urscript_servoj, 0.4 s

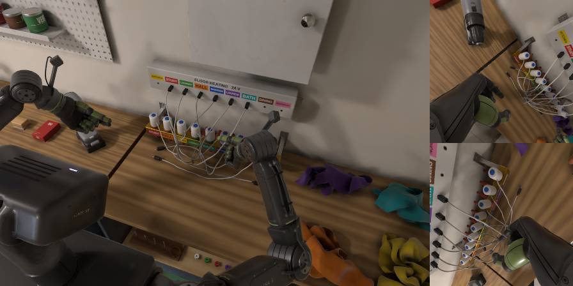R joints 56 34 -23 110 67 -99 148, 531 -129 242, 39 87 -30, 24 -41 -88, 16, tips 15 25 124, 15 68 125, 7 43 74, -10 40 66, -22 39 59. L joints 82 68 -47 116 100 -89 136, 441 218 299, 24 -86 -44, -36 -50 78, 16, tips 15 -25 124, 15 -68 126, 6 -44 74, -10 -40 66, -21 -39 59. Torso joints 427. Base. Camera -59 -299 875, 66 22 -72, 33 -94 1
servoj([0.9734, 0.5907, -0.4034, 1.9175, 1.1611, -1.7343, 2.5812]) # right
rq_move(212) # right
set_thumb([0.015, 0.025, 0.124]) # right
set_index([0.015, 0.068, 0.125]) # right
set_middle([0.007, 0.043, 0.074]) # right
set_ring([-0.010, 0.040, 0.066]) # right
set_little([-0.022, 0.039, 0.059]) # right
servoj([1.4271, 1.1932, -0.8229, 2.0278, 1.7418, -1.5459, 2.3710]) # left
rq_move(212) # left
set_thumb([0.015, -0.025, 0.124]) # left
set_index([0.015, -0.068, 0.126]) # left
set_middle([0.006, -0.044, 0.074]) # left
set_ring([-0.010, -0.040, 0.066]) # left
set_little([-0.021, -0.039, 0.059]) # left
set_torso([0.427])
set_base([0.000, 0.000, 0.0000])

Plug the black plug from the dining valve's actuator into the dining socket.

servoj([1.0010, 0.5044, -0.6116, 2.1551, 1.0577, -1.8047, 2.5352]) # right
set_middle([0.006, 0.044, 0.073]) # right
set_little([-0.021, 0.039, 0.059]) # right
set_little([-0.022, -0.039, 0.059]) # left
set_base([0.000, 0.000, -0.0001])
